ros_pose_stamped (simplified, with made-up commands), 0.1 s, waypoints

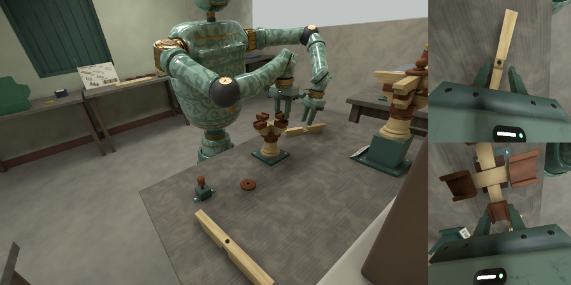R 402 37 174, 0 -1 -100, -99 17 0, 37. L 423 245 71, -12 -17 -98, -82 58 0, 40. Base. Camera 788 -667 510, -67 55 -50, 68 72 -11
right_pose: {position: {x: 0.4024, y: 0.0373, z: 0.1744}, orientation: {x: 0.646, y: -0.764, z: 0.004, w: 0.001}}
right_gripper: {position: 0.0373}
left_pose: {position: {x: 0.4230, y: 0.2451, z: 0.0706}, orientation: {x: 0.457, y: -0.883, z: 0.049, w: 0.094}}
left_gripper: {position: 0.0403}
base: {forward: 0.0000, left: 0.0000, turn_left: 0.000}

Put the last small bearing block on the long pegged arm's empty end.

right_pose: {position: {x: 0.4026, y: 0.0373, z: 0.1744}, orientation: {x: 0.643, y: -0.766, z: 0.004, w: 0.000}}
right_gripper: {position: 0.0000}
left_pose: {position: {x: 0.4213, y: 0.2428, z: 0.0609}, orientation: {x: 0.451, y: -0.886, z: 0.048, w: 0.092}}
base: {forward: 0.0001, left: 0.0000, turn_left: 0.000}
